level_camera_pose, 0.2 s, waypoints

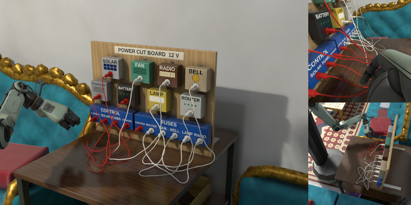R -360 582 1525, 40 76 52, 81 -2 -59, 17, tips 22 31 129, 23 82 131, 8 52 90, -13 48 80. Base. Camera 694, 0 31 95, 100 1 0
R410646631540576552581498441017t500500500i500500500m500500500r500500500 B500500500

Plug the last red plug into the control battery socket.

R405643622538577552582498443017t500499500
